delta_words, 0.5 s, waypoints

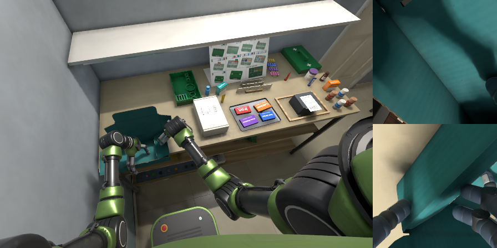R -123 839 433, -50 87 1, -48 -27 -84, 46, tips 0 -33 144, 12 35 146, -12 25 145. L -235 874 308, 21 92 -33, 41 22 88, 109, tips 0 63 145, 12 -64 146, -12 -62 147. Base. Head -13 58. Camera 1707, 0 85 53, 100 0 0

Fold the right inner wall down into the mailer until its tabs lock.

R left 2 down 3 near 11 tipnear 4 cw 8 tipright 4 open 22t500490502i500507501m500514502 L down 13 near 7 tipnear 4 tipleft 1 open 1t500501501i500501501m500500500 B500500500
